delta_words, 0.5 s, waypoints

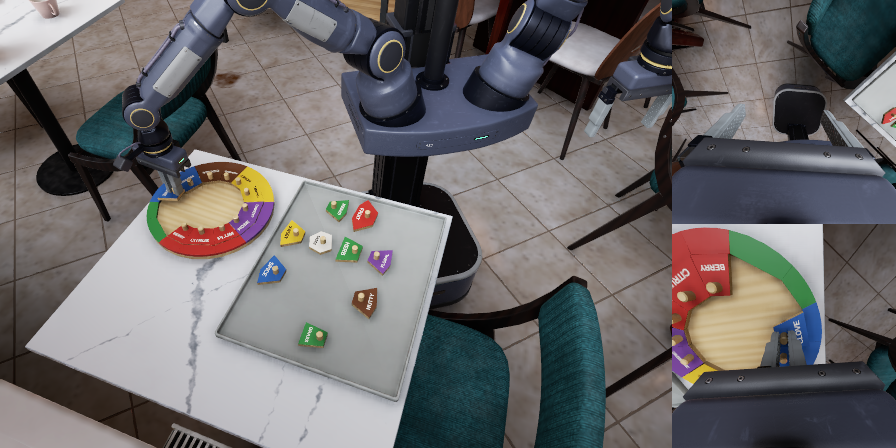R -379 734 718, 0 100 0, -90 0 43, 11. L 527 507 659, 0 100 0, -98 0 -22, 110. Base. Camera 1532, 0 77 64, 100 0 0

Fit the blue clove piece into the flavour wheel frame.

R right 2 near 1 tipaway 0 close 4 L right 0 B500500500
